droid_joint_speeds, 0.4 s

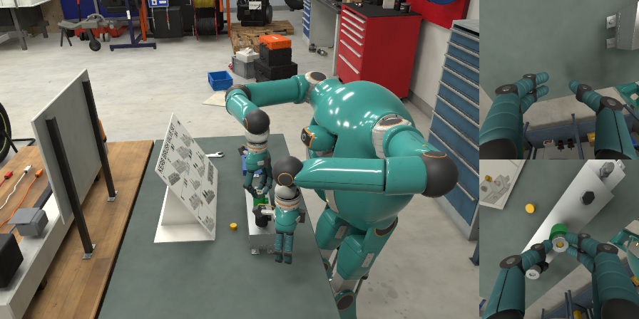R joints 102 20 -67 87 -87 96 63, 394 96 134, -1 1 -100, -91 -43 0, 18, tips 0 -18 145, 12 17 146, -12 17 146. L joints 91 91 -78 106 -77 85 -89, 426 375 134, 0 0 -100, -55 -83 0, 31, tips 0 24 145, 12 -24 147, -12 -24 146. Torso joints 478. Base. Camera 755 1065 830, -26 -83 -49, -95 32 -4

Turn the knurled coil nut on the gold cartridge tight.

[0.03, 0.03, -0.05, 0.02, 0.05, -0.05, 2.19, 0.98, 0.000, 0.000, 0.000, 0.000, 0.000, 0.000, 0.000, 0.000, 0.000, 0.00, 0.00, 0.00, 0.00, 0.00, 0.00, 0.00, 0.76, 0.000, 0.000, 0.000, 0.000, 0.000, 0.000, 0.000, 0.000, 0.000, 0.000, 0.000, 0.000, 0.000]
